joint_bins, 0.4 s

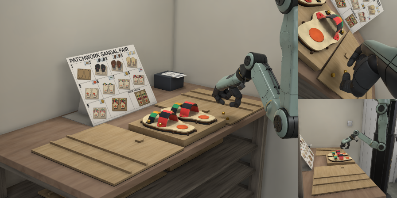R joints 77 -12 131 14 -77 -45, 220 -389 71, -14 -30 -94, 81 -58 6, 11, tips 22 35 129, 23 77 130, 8 53 90, -13 48 80. Torso joints 684. Base. Camera 492 1506 673, 3 -96 -29, -100 -3 1

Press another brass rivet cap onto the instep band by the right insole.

131 122 111 131 151 119 25 128 128 128 128 128 128 128 128 128 128 128 128 128 128 128 128
